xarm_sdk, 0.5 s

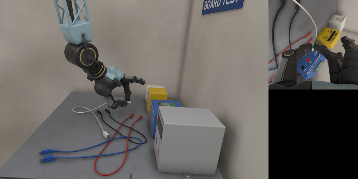R 834 -78 94, 71 14 -69, 66 23 72, 1, tips 0 -14 175, 30 95 176, 0 10 178, -30 99 175. Camera 413 -744 378, 55 79 -29, 83 -55 7
arm.set_servo_cartesian([833.6, -78.1, 94.0, 133.9, 4.2, 105.1])
arm.set_gripper_position(7)
arm.move_thumb(0.0, -14.4, 175.3)
arm.move_index(30.3, 94.8, 175.9)
arm.move_middle(0.0, 10.1, 177.8)
arm.move_ring(-30.3, 98.6, 175.2)

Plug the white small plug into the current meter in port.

arm.set_servo_cartesian([892.6, -47.9, 80.8, 118.6, -3.2, 116.0])
arm.set_gripper_position(0)
arm.move_thumb(0.0, -5.5, 171.5)
arm.move_index(30.3, 95.0, 175.5)
arm.move_middle(0.0, -3.3, 171.8)
arm.move_ring(-30.3, 98.3, 175.3)
